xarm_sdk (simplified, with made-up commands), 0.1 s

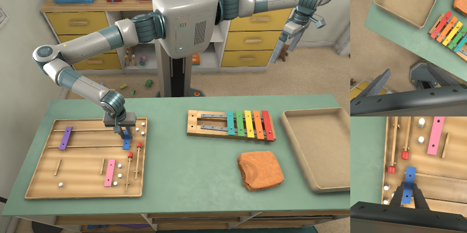R 424 -484 806, 0 0 -100, -39 -92 0, 29. L 431 332 1026, 0 0 -100, 24 -97 0, 128. Base. Camera 960 -454 1658, -53 22 -82, 40 92 -1
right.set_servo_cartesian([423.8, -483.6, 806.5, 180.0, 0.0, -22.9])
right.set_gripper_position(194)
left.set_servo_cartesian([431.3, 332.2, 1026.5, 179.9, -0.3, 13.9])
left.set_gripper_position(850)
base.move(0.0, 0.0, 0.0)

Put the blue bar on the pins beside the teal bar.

right.set_servo_cartesian([423.7, -483.8, 816.4, 180.0, 0.0, -22.9])
right.set_gripper_position(141)
left.set_servo_cartesian([431.5, 332.1, 1026.4, 180.0, -0.3, 13.9])
